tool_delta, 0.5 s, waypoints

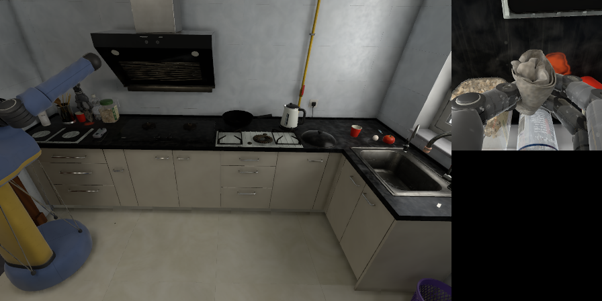R -1256 785 1932, 2 98 20, -99 0 11, 16, tips 0 -10 176, 15 31 177, -15 25 178. Base. Camera 1754, 1 53 85, 100 -1 0

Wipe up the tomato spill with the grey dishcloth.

R500501529500501500485t500506497i500497499m500492497 B500500500
